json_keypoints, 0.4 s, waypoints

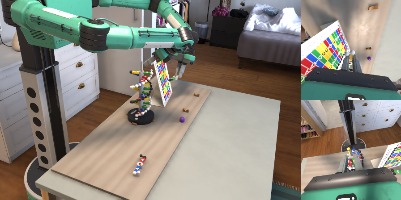R 546 -5 314, -76 0 -65, -1 100 0, 21. L 613 256 167, -11 -36 -93, 95 -31 0, 11. Base. Camera 1040 -1094 770, -35 81 -48, 91 41 3
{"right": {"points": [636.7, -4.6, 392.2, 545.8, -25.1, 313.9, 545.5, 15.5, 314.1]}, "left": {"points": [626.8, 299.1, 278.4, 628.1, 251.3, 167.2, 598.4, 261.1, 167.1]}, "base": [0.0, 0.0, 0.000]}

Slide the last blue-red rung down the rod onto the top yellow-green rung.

{"right": {"points": [661.3, -96.7, 361.1, 594.6, -92.9, 259.4, 609.4, -55.0, 259.2]}, "left": {"points": [599.1, 199.5, 388.1, 589.0, 154.2, 276.9, 570.8, 163.1, 276.8]}}
